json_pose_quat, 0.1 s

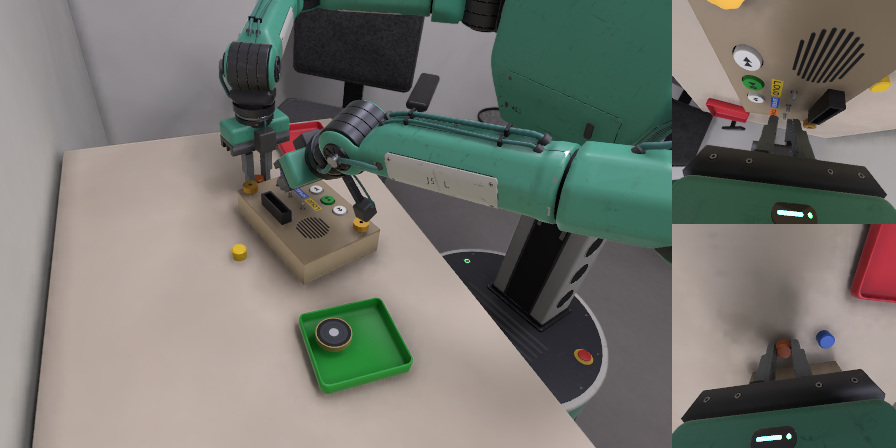R 601 -256 24, 1 0 -100, -100 -4 -1, 22. L 591 -146 82, 3 -70 -71, 100 4 0, 22. Base. Camera 902 397 506, -46 -62 -63, -83 56 6
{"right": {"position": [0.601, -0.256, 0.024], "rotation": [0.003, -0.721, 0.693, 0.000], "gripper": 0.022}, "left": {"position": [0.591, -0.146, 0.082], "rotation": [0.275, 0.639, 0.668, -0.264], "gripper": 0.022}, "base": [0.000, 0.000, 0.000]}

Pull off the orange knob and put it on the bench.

{"right": {"position": [0.601, -0.256, 0.014], "rotation": [0.005, -0.721, 0.693, -0.001], "gripper": 0.000}, "left": {"position": [0.590, -0.146, 0.091], "rotation": [0.275, 0.640, 0.668, -0.263]}}
